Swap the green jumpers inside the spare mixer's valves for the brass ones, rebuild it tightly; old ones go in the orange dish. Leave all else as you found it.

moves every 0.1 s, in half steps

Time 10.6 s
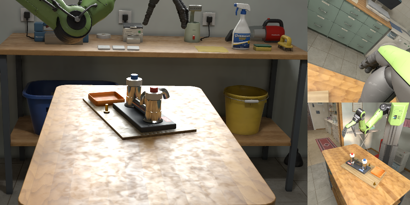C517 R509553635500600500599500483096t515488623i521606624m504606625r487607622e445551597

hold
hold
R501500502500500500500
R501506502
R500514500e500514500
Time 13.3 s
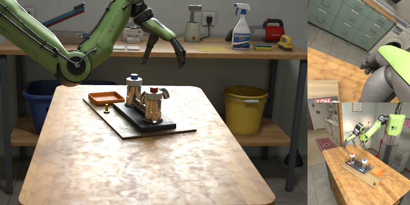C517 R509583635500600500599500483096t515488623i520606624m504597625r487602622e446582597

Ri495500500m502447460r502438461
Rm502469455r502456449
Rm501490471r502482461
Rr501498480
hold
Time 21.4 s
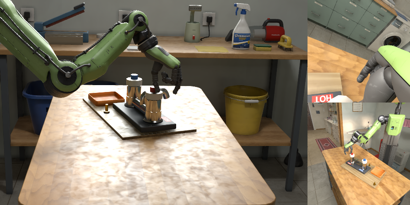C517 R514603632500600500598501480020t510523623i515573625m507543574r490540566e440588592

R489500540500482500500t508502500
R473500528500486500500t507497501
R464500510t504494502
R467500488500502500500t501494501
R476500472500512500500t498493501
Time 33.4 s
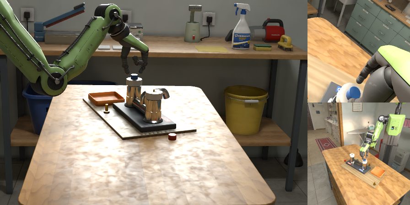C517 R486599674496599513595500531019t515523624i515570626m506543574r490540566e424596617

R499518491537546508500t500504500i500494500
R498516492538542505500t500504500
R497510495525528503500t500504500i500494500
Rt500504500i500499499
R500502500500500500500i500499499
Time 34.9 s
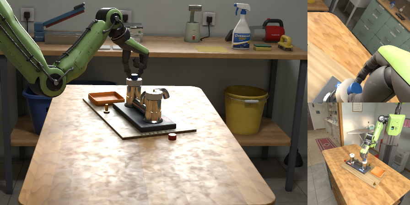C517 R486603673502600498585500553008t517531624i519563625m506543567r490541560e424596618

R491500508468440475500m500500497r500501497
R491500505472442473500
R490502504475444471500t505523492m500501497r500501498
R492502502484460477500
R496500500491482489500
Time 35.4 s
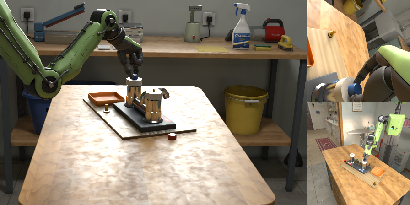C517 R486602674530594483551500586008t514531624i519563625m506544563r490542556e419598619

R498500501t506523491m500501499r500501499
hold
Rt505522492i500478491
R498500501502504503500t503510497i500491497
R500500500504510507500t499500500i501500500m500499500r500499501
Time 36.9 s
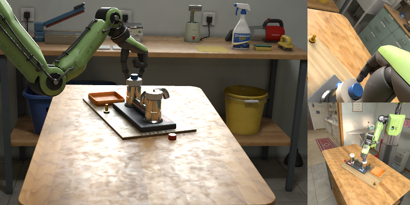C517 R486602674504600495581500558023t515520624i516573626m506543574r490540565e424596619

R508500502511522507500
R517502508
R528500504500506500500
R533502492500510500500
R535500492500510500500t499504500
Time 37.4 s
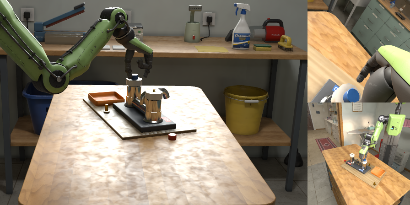C517 R491603674499600500588501547029t515515625i515573626m506543574r490540566e427594619

R538500505
R528500523501496497500t501509500
R511500538501490497500t504510500
R491500538500488500500t506508499
R472500531500488500500
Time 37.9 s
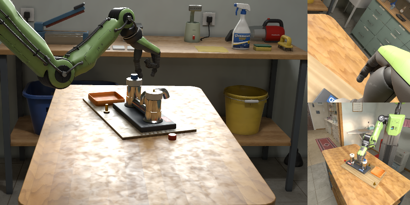C517 R496603679500600500587500550017t512526624i515573626m506543574r490540566e429590623

R462500511500490500500t506498500
R464500491t503496501
R477500474500502500500t501495501
R491502466500508500500t498494501
R509500464500512500500t495494501
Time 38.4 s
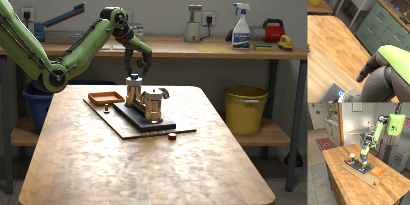C517 R489603678500600500586500551020t523523624i515573626m506543574r490540566e425594621

R525500468500514500500t492495500
R536500485500510500500t491500500
R539500507t493504499
R528498527500496500500t496506499
R511498538500490500500t500508499
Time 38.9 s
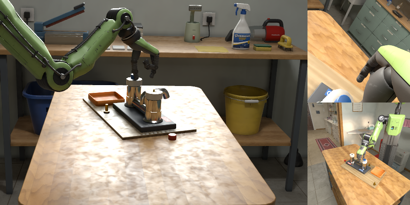C517 R496603675500600500589500546028t509516624i515573626m506543574r490540566e429592620

R491498538500488500500t503507500
R475498532500488500500t507505500
R464500515500490500500t508499501
R463502492t508495501
R472504473500502500500t505493502
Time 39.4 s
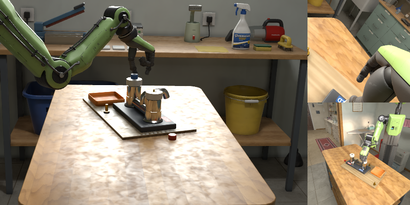C517 R490602681500600500584500554015t517528623i515573626m506543574r490540566e426592624

R488504461500508500500t501491502
R509502462500512500500t498491501
R525502468500514500500t494493501
R536500485500510500500t492499500
R538500505t493503499
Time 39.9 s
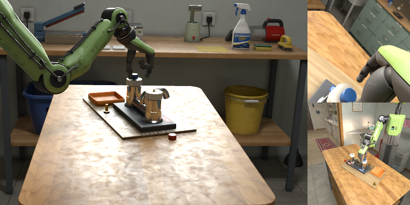C517 R492603673500600500589500546031t517512625i515573626m506543574r490540566e427594618

R527498525500498500500t495507499
R511498538500492500500t499509499
R493498539500488500500t504509500
R476498533500486500500t509508500
R463502516500490500500t510502501
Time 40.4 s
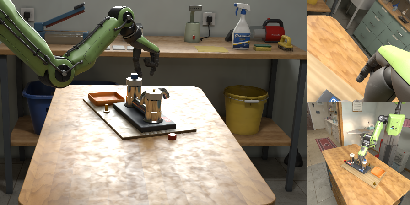C517 R494602681500600500585500552017t510526623i515573626m506543574r490540566e428590624

R459502495t508497501
R473502472500504500500t504494501
R490500461500510500500t501493501
R492502465t498493501
R484502474t494495501
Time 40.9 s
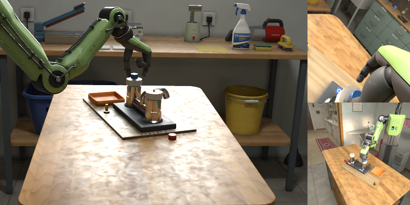C517 R488602676500600500586500550023t521520625i515573626m506543574r490540566e425595620

R483500487t494498500
Rt497500500
Rt498502500
hold
hold
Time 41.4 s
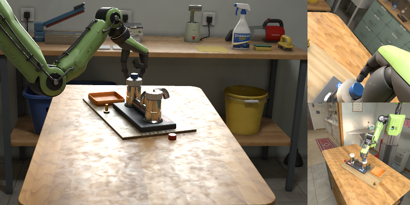C517 R486602674500600500587500550023t515520625i515573626m506543574r490540566e424596618

R519498489500508500500
R542498472500518500500
R560498482500518500500
R562500509
R536498536500496500500
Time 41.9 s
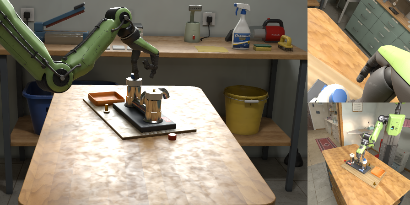C517 R497602672499600500591501541023t515521625i515573626m506543574r490540566e430592618

R499500552500484500500
R474498549501480497500
R464498534501482497500
R462502511500490500500t503496500
R461504493t503494500
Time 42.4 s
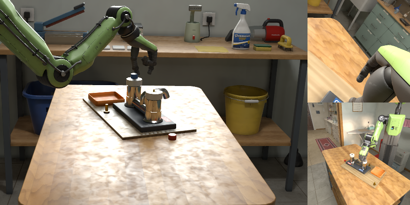C517 R493602682500600500585500553017t515526624i515573626m506543574r490540566e427591624

R471504476500502500500t501492500
R486502462500508500500t498491501
R489500462500508500500t497494500
R483502473t496498500i500498500
R483502484513522506500t498503500
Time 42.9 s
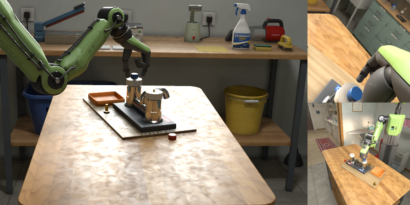C517 R487602674500600501587500550027t516516624i515573626m506543574r490540566e424595619

R493502488532552513500t499509499i500494499m500500499r500500499
R498502489544564515500t500506500i500495500m500501500r500500501
R500504488548560510500t500505500i499496500
R500502493536542506500t500503500i499497500m500500501r500500501
R501500497521522504500t500504500i500495500
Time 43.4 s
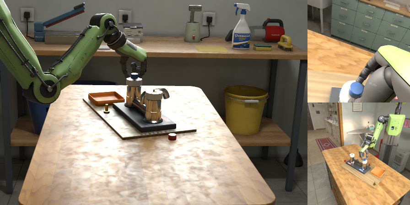C517 R486603673498594535600500506017t515524624i515567625m506544574r490540566e420600611

R500498500t500504500i500495500
Rt500504500i501495500
Rt500504500i500500499
Rt500499500i500498499
Rt500504499i501494498m500500499r500500499
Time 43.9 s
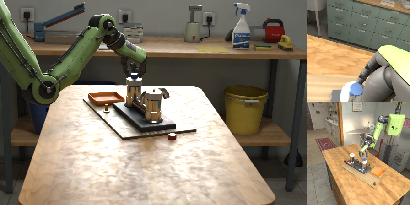C517 R486602673499593538600500503011t515528624i515565625m506543574r490540566e420600610

Rt500508498i501489498m500500497r500500497
R498498501t501511497i502487497
R498494501m500500497r500500497
R498494501500500500500m500500497r500500497
Rm500500497r500500497
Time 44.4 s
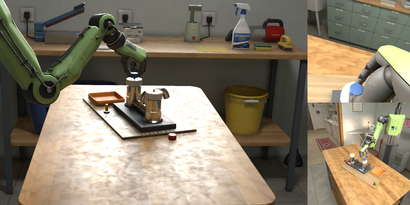C517 R486602673499593537600500503009t515529624i515563625m507544570r490540562e420600610

Ri502488496m500500497r500500497
Rm500500497r500501497
hold
Rm500500497r500501497
hold
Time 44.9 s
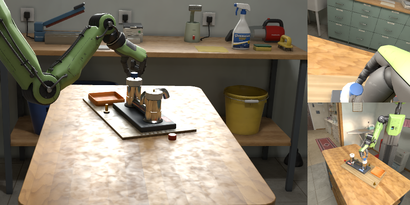C517 R486602673499593537600500503009t515529624i516563625m507544566r490541558e420600610

R498488501t501507498i501490497m500500497r500501498
R497476499t501506499i501491498m500501498
R489474490500502500500i501492498r500502499
R478484479500504500500t500506499i501493498r500501500
R460502461502506499500t500506499i501494499m500500501r500500501
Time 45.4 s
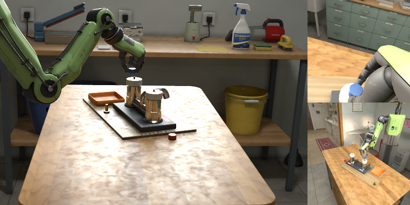C517 R484597671499593538600500502011t516528624i516562625m507545563r490543556e421600610

R444520447503506501500
R435536439503506501500
R433544440502504499500m500500501r500500501
R436554441502502499500
R438560444503502501500m500500501
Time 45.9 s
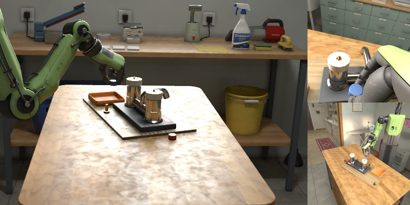C517 R469607656502592540600499497011t516528624i516562626m507544564r490543557e407608590

R443566448503500501500i500494498m500500501
R447570452503498501500r500499501
R456578459500494500500t500505499
R464582468500492500500
R479574480500492500500
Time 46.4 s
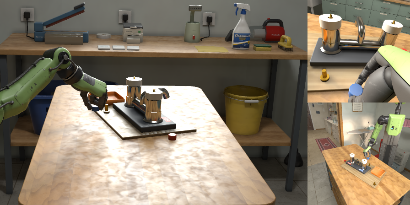C517 R456626644501591541600499500011t516527624i515562625m507544565r490542558e389608568

R490558492i501495499m500500501
R497536499500498500500t500502499i500498499
R498516501t500499500i500501500m500500499
R500504500t500498500i500502500m500500499
R500502500500500500500t500497500i500503500
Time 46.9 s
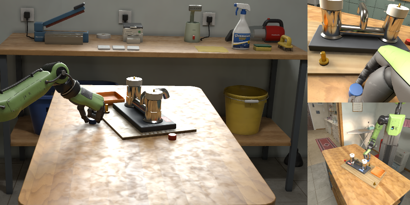C517 R455634643500591541600499503012t516527624i515564626m507544565r490542558e385607565

Rt500495500i500503500
Rt499493500i499507500m500500502r500499502
Ri500507500r500499505
Rt499494501i500507500m499499507r500499505
R501494502488492500500t499496501m499499507r500500505
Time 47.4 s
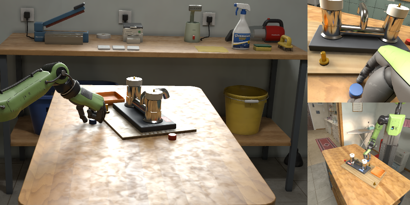C517 R455634643500591541600499503021t516522624i515572625m507544568r490540563e385607565

R502484503473482498500t498496501i499500500r500500503
R502476508465470496500t499499500i500498500
R502472511461464493500t500504500i500497500m500501502
R501470509460456492500
R498472508463452490500
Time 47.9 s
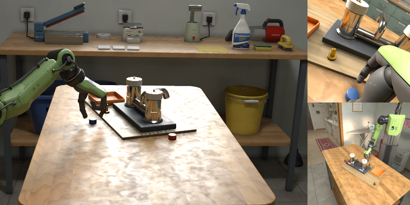C517 R455629644497599512595499530021t515522625i515571625m506544574r490540566e391610576

R498482504473462491500
R498492501
hold
hold
hold
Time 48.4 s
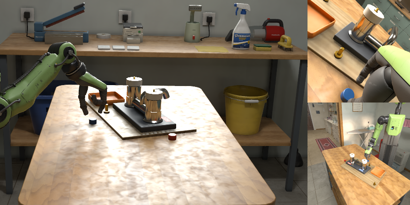C517 R455626644500600500589500545019t515523625i515571625m506544574r490540566e392610580

Rt500498500i500503501m500500502
Rt499490502i501512502m499502516
Rt500477501i502523501m498519539
Rt500470498i504526498m499543546
Rt500475497i507522497m500553533
Rt500485497m502544512
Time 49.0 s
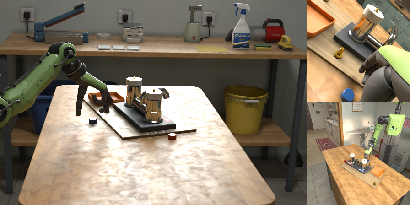C517 R455626644500600500589500545082t515494624i519600626m505581624r490540566e392610580

Ri504506499m502525501
hold
hold
R502468503500502500500t500502501i500498501m500498500
R507434507500504500500t500510502i500490501m500489500
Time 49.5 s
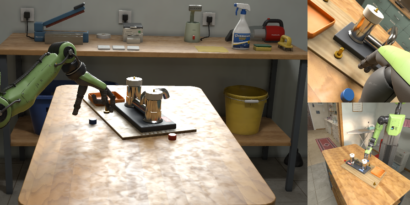C517 R455624644500600500589500545096t515488623i523604625m506606625r490540566e393610581

R518410517500506500500t500512501i500488500m500488500
R528406527t500513501i501489500m500488500
R544410541i501490499m500488500
R557424554i500495500m500495500
R567444564500496500500t500503498i500495500m500495500
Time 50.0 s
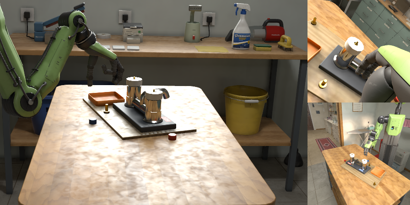C517 R464602652500600500591500542069t515503625i524587625m506587625r490540566e412606600

R574462572500492500500t500498499m500499500
R578480574500492500500t500502500i500495500m500495500r500500499
R577494572500492500500t500503500i500499500m500498500r500500501
R566508563502492499500i500499500m500499500r500500501
R550516547501494497500t500507500i500498500m500498500r500500498
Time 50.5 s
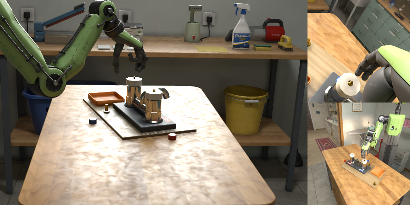C517 R483597671499600500587501549062t515507624i524584625m506584625r490540566e424596618

R526514524t500501500i500501500m500499500r500499500
R509508506t500501500m500501500r500500501
Rm500501500r500500501
Rm500501500
R500502500500500500500
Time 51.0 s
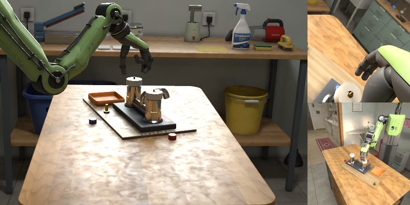C517 R486599674500600500587500550060t515509624i524584625m506584625r490540566e425595619

R500518500
R500534500
R497538499
R498530501t500504500i500496500m500496500
R500520500t500505500i500495500m500495500
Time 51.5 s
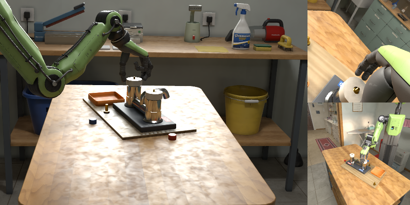C517 R486606674500600500587500550059t515510624i524584625m506584625r490540566e422597617

Ri500495500m500495500
R500502500t500504500i500495500m500495500
Rt500504500i500495500m500495500
Rt500504500i500495500m500498500
Rt500499500i500498500m500501500
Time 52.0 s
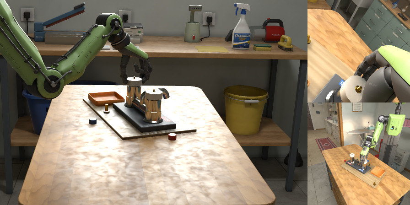C517 R486607674500600500587500550048t515514625i524576625m506577626r490540566e422597617

Rt500508499i499497500m500496499
Rt501517498i499493499m500492498r500500497
R500498500t502523496i499490498m500489497
R500484500r500500497
R500466500t502522495i499488498m500488497r500500497
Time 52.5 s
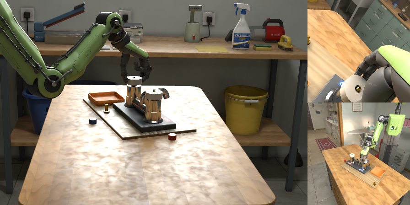C517 R486605674500600500587500550045t515516624i524576625m506576625r490540563e422597617

R500452500
R498450504r500500497
R495458519500494500500r500501497
R490478537500486500500
R483502564500476500500t501522496r500501497
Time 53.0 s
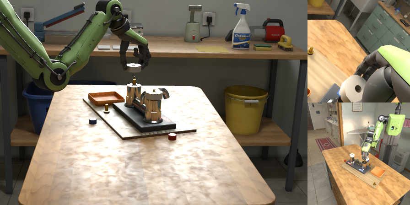C517 R485596679500600500583500555045t515516624i524575625m506576625r490541558e425593623

R477520585500468500500
R474534596500466500500
R474542596500468500500r500501499
R473546594502470499500
R472550592502474499500
